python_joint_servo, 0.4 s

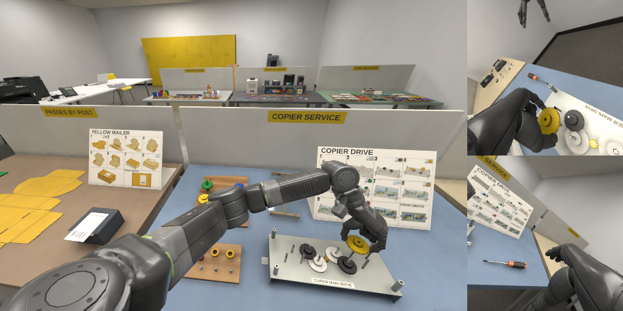R joints -31 63 45 131 57 -52 22, 406 -413 221, 42 2 -91, 91 4 42, 96, tips 15 -12 123, 21 106 124, 4 106 125, -13 107 122, -28 104 102. L joints 68 11 -58 71 80 -75 -37, 525 -43 123, 0 0 -100, -9 100 0, 32, tips 15 -14 124, 15 -77 125, 6 -45 63, -10 -42 56, -22 -42 51. Torso joints 295. Base. Head 38 30. Camera 83 53 608, 66 53 -52, 62 -79 -3
right.servo_j([-0.537, 1.097, 0.781, 2.288, 0.992, -0.911, 0.388])
right.gripper.move(0.096)
right.move_thumb(0.015, -0.012, 0.123)
right.move_index(0.021, 0.106, 0.124)
right.move_middle(0.004, 0.106, 0.125)
right.move_ring(-0.013, 0.107, 0.122)
right.move_little(-0.028, 0.104, 0.102)
left.servo_j([1.185, 0.200, -1.006, 1.235, 1.389, -1.317, -0.645])
left.gripper.move(0.032)
left.move_thumb(0.015, -0.014, 0.124)
left.move_index(0.015, -0.077, 0.125)
left.move_middle(0.006, -0.045, 0.063)
left.move_ring(-0.010, -0.042, 0.056)
left.move_little(-0.022, -0.042, 0.051)
torso.move(0.295)
base.move(0.000, 0.000, 0.000)
head.move(0.663, 0.522)

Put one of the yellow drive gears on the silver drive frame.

left.servo_j([1.177, 0.199, -1.009, 1.232, 1.385, -1.310, -0.651])
left.gripper.move(0.017)
left.move_thumb(0.016, -0.031, 0.122)
left.move_index(0.017, -0.061, 0.122)
left.move_little(-0.021, -0.041, 0.051)
